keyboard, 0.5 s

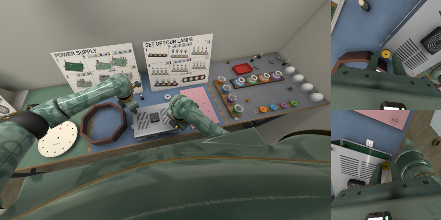R 60 559 195, 0 100 0, 69 0 -73, 24. L -181 548 283, -1 100 -1, 66 0 -75, 36. Base. Camera 630, 0 89 45, 100 0 0

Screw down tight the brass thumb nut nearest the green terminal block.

R> r1 z12 L> r1 s1
